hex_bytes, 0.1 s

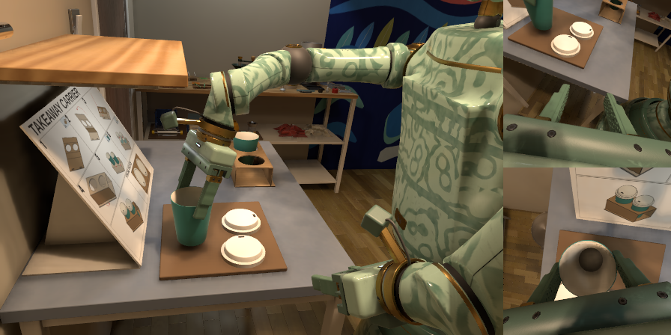R -88 329 576, -29 94 -19, -53 1 85, 77. L 154 350 415, -30 57 76, 93 -1 37, 55. Base. Camera 437, 3 40 92, 100 -8 0

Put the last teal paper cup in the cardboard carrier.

7568B274281D8037AA516800800800800800800804800800800
